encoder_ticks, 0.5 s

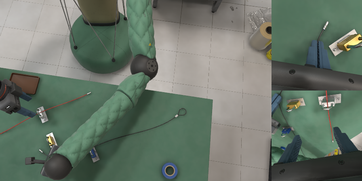R joints 73 43 -56 108 -92 89 121, 777 -133 159, 15 40 -90, -85 -42 -32, 70. L joints 71 9 -57 60 83 -93 115, 958 -86 16, -15 -44 -88, -95 32 0, 2. Torso joints 558. Camera 987 255 1034, -30 1 -96, 0 100 1
2876,2540,1408,3279,999,3062,3429,70,2859,2156,1404,2728,2997,990,3361,2,558

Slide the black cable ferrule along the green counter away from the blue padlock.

2886,2495,1392,3226,978,3059,3419,70,2869,2222,1425,2830,3004,991,3489,0,558
